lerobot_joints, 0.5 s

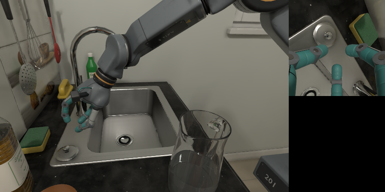R joints 25 43 81 26 33 0, 726 -232 950, 57 3 -82, 43 -86 26, 32, tips 0 -24 147, 20 12 146, -20 12 146. Torso joints 482. Camera 595 194 1246, -15 -88 -45, -99 15 3
{"j1.pos": 24.7, "j2.pos": 43.5, "j3.pos": 81.2, "j4.pos": 25.9, "j5.pos": 32.7, "j6.pos": -0.3, "grip.pos": 22, "thumb_x.pos": 0.0, "thumb_y.pos": -24.2, "thumb_z.pos": 146.8, "index_x.pos": 20.5, "index_y.pos": 11.8, "index_z.pos": 146.4, "middle_x.pos": -20.5, "middle_y.pos": 11.8, "middle_z.pos": 146.4, "t1.pos": 481.8}

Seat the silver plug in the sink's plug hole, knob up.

{"j1.pos": 23.6, "j2.pos": 44.7, "j3.pos": 79.8, "j4.pos": 25.2, "j5.pos": 31.6, "j6.pos": -0.2, "grip.pos": 22, "thumb_x.pos": 0.0, "thumb_y.pos": -24.0, "thumb_z.pos": 146.2, "index_x.pos": 20.8, "index_y.pos": 11.9, "index_z.pos": 146.6, "middle_x.pos": -20.8, "middle_y.pos": 11.9, "middle_z.pos": 146.6, "t1.pos": 481.8}
